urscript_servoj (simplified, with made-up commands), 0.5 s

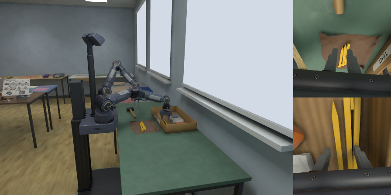R joints -37 96 -82 50 -110 -76 83, 630 -49 32, 0 0 -100, -100 4 0, 50. L joints 30 28 36 121 -23 38 -69, 382 136 140, 1 -39 -92, 100 1 0, 20. Torso joints 595. Base. Camera 144 -1588 688, 19 95 -25, 98 -19 0
right: servoj([-0.6392, 1.6766, -1.4373, 0.8698, -1.9240, -1.3303, 1.4440])
right: rq_move(139)
left: servoj([0.5232, 0.4916, 0.6291, 2.1053, -0.3936, 0.6563, -1.2029])
left: rq_move(209)
set_torso([0.595])
set_base([0.000, 0.000, 0.0000])

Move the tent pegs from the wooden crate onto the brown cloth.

right: servoj([-0.6018, 1.6803, -1.4430, 0.8002, -1.9302, -1.3409, 1.4742])
set_base([0.000, 0.000, 0.0001])
